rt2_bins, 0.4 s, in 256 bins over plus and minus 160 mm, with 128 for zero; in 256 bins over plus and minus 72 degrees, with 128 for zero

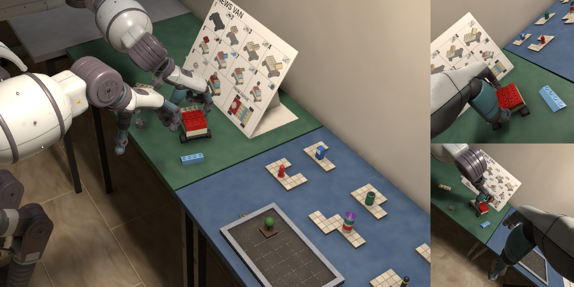R 341 -531 246, 0 0 -100, 100 0 0, 119, tips 21 -14 152, 30 130 154, 6 130 155. L 608 -380 76, 0 -1 -100, -92 40 0, 37, tips 21 -19 153, 21 -97 155, 9 -56 79. Camera -180 -1359 1103, 49 55 -67, 75 -66 2

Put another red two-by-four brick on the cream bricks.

0 128 128 128 128 128 128 0 128 128 128 128 128 128 128 128 128 128 128 131 128 128 128 176 127 146 130 125 110 131 128 128 128
